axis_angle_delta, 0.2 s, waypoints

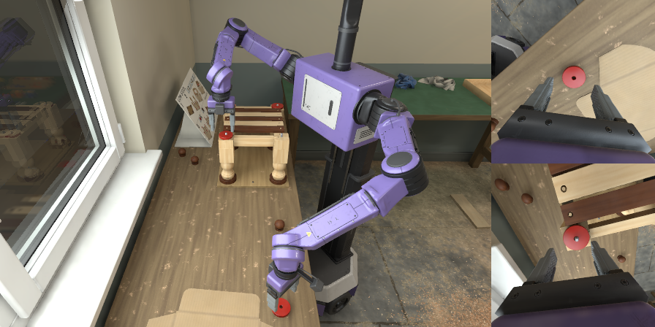R 447 -173 280, 0 0 -100, -83 56 0, 66. L 561 421 65, 0 0 -100, 97 26 0, 73. Base. Camera 893 802 897, -39 -70 -60, -87 49 0

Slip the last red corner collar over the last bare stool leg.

right position: 0.0 0.0 0.0
left position: 0.1 0.0 -1.1; rotation: -0.01 0.03 -1.00 0.5
base: 0.0 0.0 0.0
